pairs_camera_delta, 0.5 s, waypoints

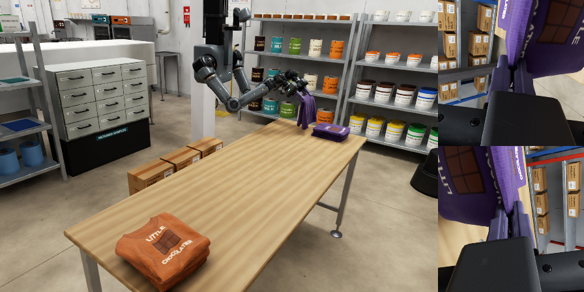R 561 -317 1999, 75 66 -2, 49 -58 -64, 8. L 640 -357 2097, 55 78 -29, -49 59 65, 8. Base. Camera 730, 2 -92 -40

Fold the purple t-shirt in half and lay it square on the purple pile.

R: position x=+21 y=+16 z=-10 rotation rx=-0.6 ry=+0.5 rz=-1.1 grip=-1 | L: position x=+21 y=+16 z=-11 rotation rx=-0.8 ry=+0.3 rz=-0.8 grip=-1
